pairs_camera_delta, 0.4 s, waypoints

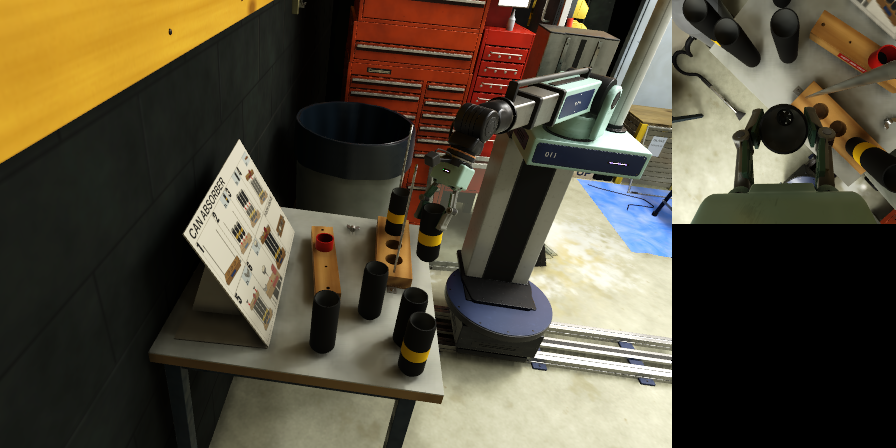R 212 -12 1022, -38 91 18, -65 -41 64, 51. Camera 731, 9 -83 -54

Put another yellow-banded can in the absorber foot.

position x=-51 y=+2 z=+70 rotation rx=+1.0 ry=-0.3 rz=+4.5 grip=-10
